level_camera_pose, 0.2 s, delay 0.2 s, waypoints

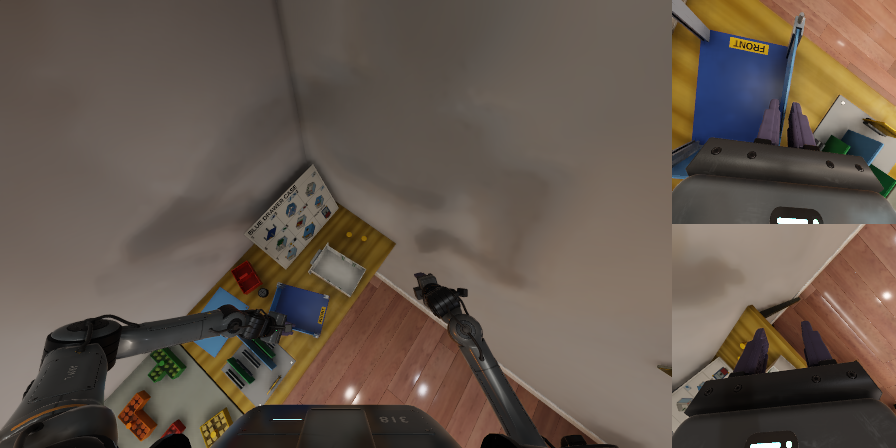R 311 847 100, 9 93 36, 26 33 -91, 48. L -178 961 -59, 42 90 -11, -25 0 -97, 16. Base. Head 0 69. Camera 1846, 0 93 36, 100 0 0
R578712275509593536526533409048 L455740235542590489475500403016 B500500500 E500500

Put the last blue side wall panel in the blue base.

R578712275508593536527533410048 L450730236536593493516487402013 E498500
